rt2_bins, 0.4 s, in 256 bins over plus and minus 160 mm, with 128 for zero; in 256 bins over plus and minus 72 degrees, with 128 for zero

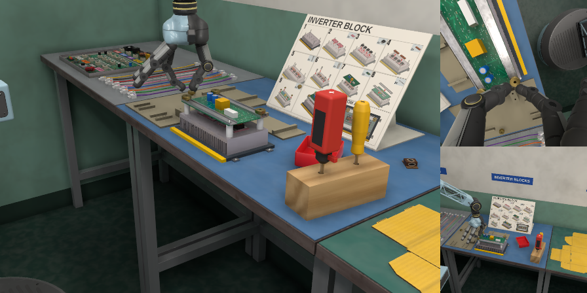R 598 -161 124, 0 0 -100, -87 50 0, 7, tips 0 -16 176, 30 126 155, 0 14 177, -30 128 153. Base. Camera -87 -1140 457, 58 71 -40, 78 -63 0

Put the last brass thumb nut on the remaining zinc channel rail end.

0 149 155 133 128 128 177 182 128 124 113 128 128 128 128 128 114 128 128 128 128 128 128
